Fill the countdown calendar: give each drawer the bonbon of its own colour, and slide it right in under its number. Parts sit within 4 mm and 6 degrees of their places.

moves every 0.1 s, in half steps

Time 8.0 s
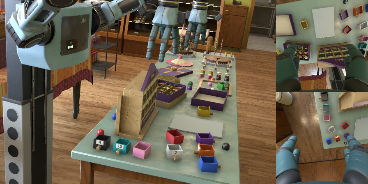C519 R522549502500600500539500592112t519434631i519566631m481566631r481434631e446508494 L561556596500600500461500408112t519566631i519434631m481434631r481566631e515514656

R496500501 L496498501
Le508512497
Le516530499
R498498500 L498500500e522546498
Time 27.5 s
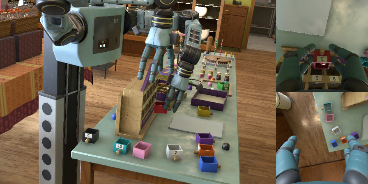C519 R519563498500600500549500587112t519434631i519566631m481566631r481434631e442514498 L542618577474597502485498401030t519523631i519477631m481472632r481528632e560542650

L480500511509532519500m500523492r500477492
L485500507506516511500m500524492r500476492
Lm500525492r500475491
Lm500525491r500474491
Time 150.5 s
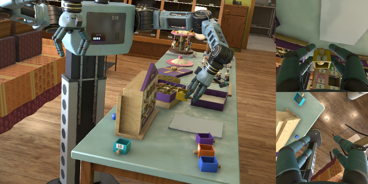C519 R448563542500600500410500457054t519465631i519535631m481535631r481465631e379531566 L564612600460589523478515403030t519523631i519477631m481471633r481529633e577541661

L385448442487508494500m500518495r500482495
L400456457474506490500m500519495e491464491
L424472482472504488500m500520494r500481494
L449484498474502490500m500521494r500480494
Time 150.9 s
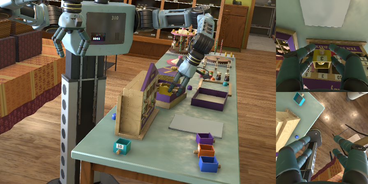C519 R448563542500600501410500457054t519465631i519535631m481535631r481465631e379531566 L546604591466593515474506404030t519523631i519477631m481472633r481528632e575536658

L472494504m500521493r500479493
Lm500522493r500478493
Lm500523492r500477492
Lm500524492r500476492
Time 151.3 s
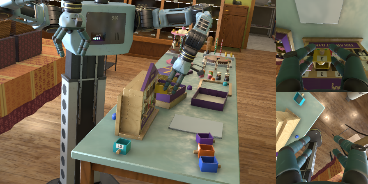C519 R448563542500600500410500457054t519465631i519535631m481535631r481465631e379531566 L542603591468594509474500403030t519523631i519477631m481472632r481528632e576534660

Lr500475492
Lm500525491r500474491
Lm500526491
L501498504m500527490r500473490
Lm500528490r500472490
Lm500528489r500471489
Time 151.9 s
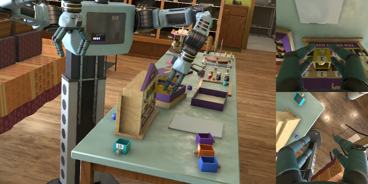C519 R448563542500600500410500457054t519465631i519535631m481535631r481465631e379531566 L543603592468594509474500403030t519523631i519477631m481472632r481528632e576534660

L501500504m500529489
Lm500530488r500470489
Lm500531488r500469488
Lr500468488
L502500500505500507500m500532487r500467487
L506504499515500520500m500533487
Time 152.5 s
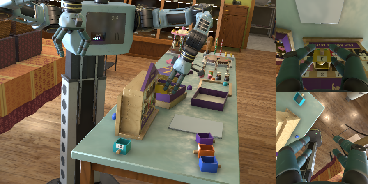C519 R448563542500600500410500457054t519465631i519535631m481535631r481465631e379531566 L543603592467594509474501403030t519523631i519477631m481472632r481528632e576535660

L506504499520500523500m500534486r500466486
L506504499515500518500r500465486
Lm500535485r500464485
hold
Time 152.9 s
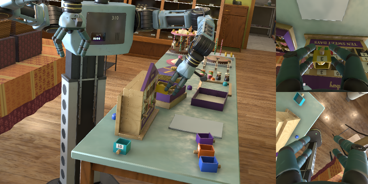C519 R448563542500600500410500457054t519465631i519535631m481535631r481465631e379531566 L544604591457588518474507404030t519523631i519477631m481472632r481528632e575538656

Lm500536484r500463484
Lm500537484r500462484
Lm500538483r500462483
Lr500461483
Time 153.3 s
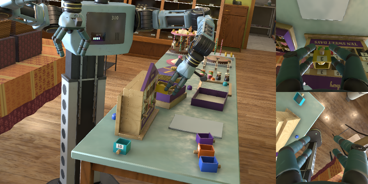C519 R448563542500600500410500457054t519465631i519535631m481535631r481465631e379531566 L544604591457588518474507404030t519523631i519477631m481472632r481528632e575538656

L498498502m500539482r500460482
L498498502
Lm500540482r500459481
Lm500540481
L496498503493500493500m500541481
L493494505483500481500
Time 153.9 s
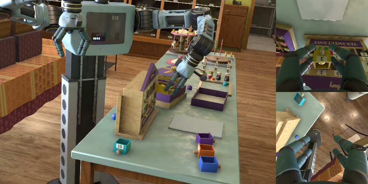C519 R448563542500600500410500457054t519465631i519535631m481535631r481465631e379531566 L543604591459590516474505404030t519523631i519477631m481472632r481528632e575538657

L493492505478500477500
L495494505485500484500
hold
hold
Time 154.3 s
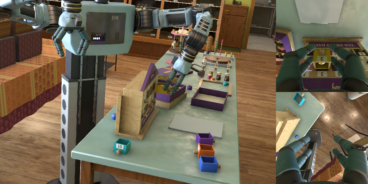C519 R448563542500600500410500457054t519465631i519535631m481535631r481465631e379531566 L543603592467594509474500403030t519523631i519477631m481472632r481528632e576535660

hold
L498498502
hold
L499498504502500502500
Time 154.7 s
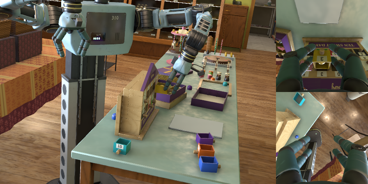C519 R448563542500600500410500457054t519465631i519535631m481535631r481465631e379531566 L543603592467594509474500403030t519523631i519477631m481472632r481528632e576535660

L498500502514498512500
L498502502523498519500
L494500503511498508500
L490498504493500493500
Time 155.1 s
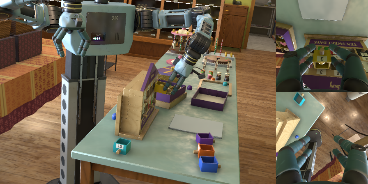C519 R448563542500600501410500457054t519465631i519535631m481535631r481465631e379531566 L542604592461591516475506403030t519523631i519477631m481472632r481528632e575537657

L481498509484500488500
L472496513489500492500
L464498514
L461498510e495488495
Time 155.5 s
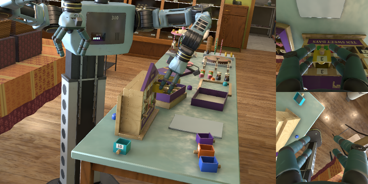C519 R448563542500600500410500457054t519465631i519535631m481535631r481465631e379531566 L537603593466593510475501403030t519523631i519477631m481473632r481528632e576535660

L463500510
L467500509t500507500i500493500m500536484r500464484
L477500510t500519500i500481500m500525490r500475490
L487500506t500525500i500474500m500515495r500485495
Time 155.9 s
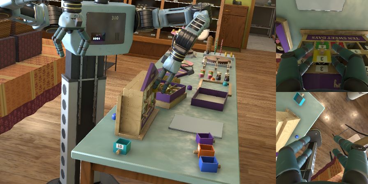C519 R448563542500600500410500457054t519465631i519535631m481535631r481465631e379531566 L532604594466593510475502403051t519535631i519468631m481472632r481528631e575533659

Lm500511497r500489497
L498500502m500507498r500493498
L498500502m500503499r500496499
L498500502498500498500m500500499r500500499
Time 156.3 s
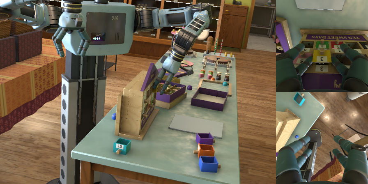C519 R448563542500600500410500457054t519465631i519535631m481535631r481465631e379531566 L532604594466593510475502403082t519549631i519451631m481470631r481529631e575534659

Lm500496500r500504500
L501498504495500497500m500493500r500508500
L503498504498500498500m500489501r500511501
L506498501t500495500i500505500m500495500r500505500
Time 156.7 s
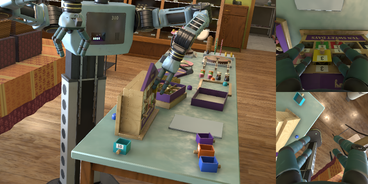C519 R448563542500600500410500457054t519465631i519535631m481535631r481465631e379531566 L532604594467594509475500403082t519549631i519451631m481463631r481537631e575533660

L514498500m500496500r500504500
L522496498t500490500i500510500m500503500r500497500
L530496499500504500500t500498500i500501500m500501500r500499500
L533496503500510500500t500493500i500511500m500513499r500487499
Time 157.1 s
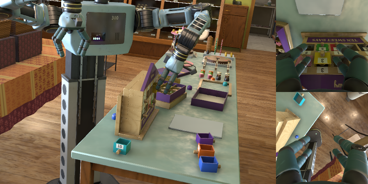C519 R448563542500600500410500457054t519465631i519535631m481535631r481465631e379531566 L536603594467594509474500403068t519542631i519457631m481463631r481537631e575534660

L530498521500516500500i500504500m500502500r500498500
L523500539500520500500i500505500
L503500542500516498500t500496499i500506499m500502499r500498499
L485502531t500498500i500503500m500497500r500502500
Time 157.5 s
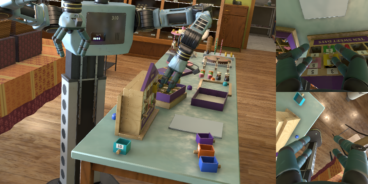C519 R448563542500600500410500457054t519465631i519535631m481535631r481465631e379531566 L539603599468594512464500407056t519536631i519464631m481467631r481533631e577534664

L473500519500504500500m500498500r500502500
L469500511
L475500506
L481500505
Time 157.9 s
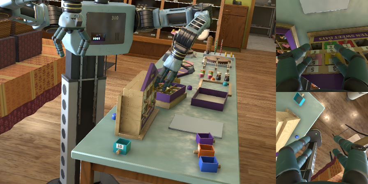C519 R448563542500600501410500457054t519465631i519535631m481535631r481465631e379531566 L534603601468594513463500407055t519536631i519465631m481465631r481535631e577534664

hold
L496498503
L513496492500496500500r500502500
L529494481500492500500r500502500
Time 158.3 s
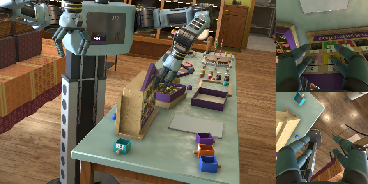C519 R448563542500600500410500457054t519465631i519535631m481535631r481465631e379531566 L535603600468594512465500406055t519536631i519465631m481465631r481535631e577534664

L529496481
hold
hold
hold
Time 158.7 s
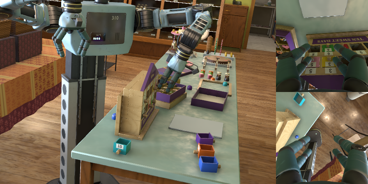C519 R448563542500600500410500457054t519465631i519535631m481535631r481465631e379531566 L538603598468594512467500406055t519536631i519465631m481465631r481535631e577535664

hold
R506510511500508500500t500505500i500495500m500495500r500505500 L512498498
R516524522502518502500 L528498496
R531548540506538501500t500505500i500495500m500495500r500505500 L546492495500500498500
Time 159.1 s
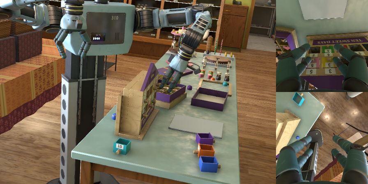C519 R449566544499600501407500464047t519469631i519532631m481532631r481468631e379531565 L541603597468594512467500406055t519536631i519465631m481465631r481535631e577535664

R545566555509556503500t500505500i500494500m500495500r500505500 L557480499497500494500e499488508
R551578565511574502500t500502500i500496499r500504499 L561450514496500488500
R552580569512586500500t500510498i500485496m500485497r500515496 L560420535493500481500
R550580569514594498500t500503500i500494499m500495499r500506499 L559396549492500475500
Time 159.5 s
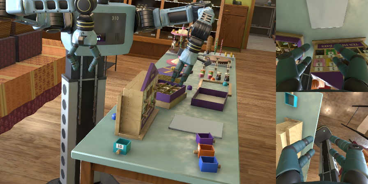C519 R458580555500600508400499508031t519475630i519523630m481523630r481477630e383533563 L552594600475596508467500406055t519536631i519465631m481465631r481536631e577531669

R549578567515598495500t500509498i500486497m500486497r500514497e515512490 L556384556489500469500
R547576563515600492500t500497501i500506502m500505501r500495502e511514492 L554382558489500469500
R546574561513600490500e509512494 L554386556491500469500
R546574561512600488500i500509502 L546400549494500475500
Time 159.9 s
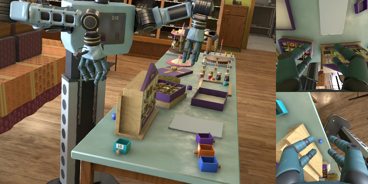C519 R467593566510599513422500563033t519475631i519524631m481524630r481477631e385535561 L562574609493600501467499406055t519536631i519465631m481465631r481536631e578526683

R546574561512600486500 L539416540497500480500
R546574561510598484500 L527440528498500488500
R547578565508598485500 L517460519499500492500
R550580569504596485500r500499500 L508478511
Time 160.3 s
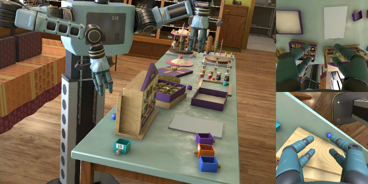C519 R476607576524597507472500596037t519474631i519526631m481526631r481474631e388539560 L567563614500600499467499406055t519536631i519465631m481465631r481536631e577525688

R552580569502592486500
R549574567502578486500e585526476
R544566560500562486500e590530481
R532550546498542490500
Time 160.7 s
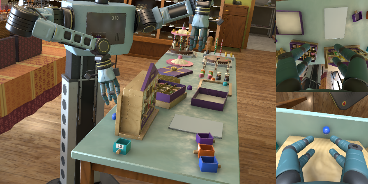C519 R485620587531595494517500599037t519474631i519527631m481526631r481474631e402543556 L568563614500600500467500406055t519536631i519465631m481465631r481536631e577525688

R522534533499526492500
R511516516499514496500
R503506508
hold
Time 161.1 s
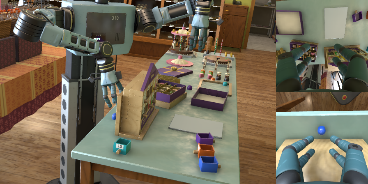C519 R487623590532594491526500597037t519474631i519527631m481526631r481473631e409547555 L568563614500600500467500406055t519536631i519465631m481465631r481536631e577525688

R498500500500500498500
L498498502
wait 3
L496498501
L496498499
